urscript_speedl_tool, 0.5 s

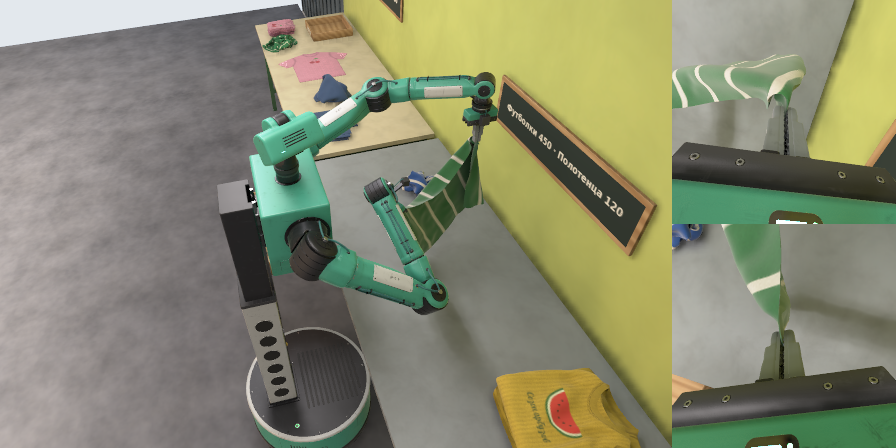R 160 1164 1292, 41 85 33, 63 0 -78, 2. L 457 998 1519, 1 100 0, 97 -1 26, 2. Base. Camera 2297, -4 68 74, 100 6 0

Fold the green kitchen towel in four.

speedl(in_tool([0.007, 0.004, -0.075, -0.01, -0.25, 0.01]), a=5) # right
rq_move(255) # right
speedl(in_tool([0.005, 0.014, 0.075, 0.00, 0.00, -0.58]), a=5) # left
rq_move(255) # left
set_base([0.000, 0.000, 0.000])
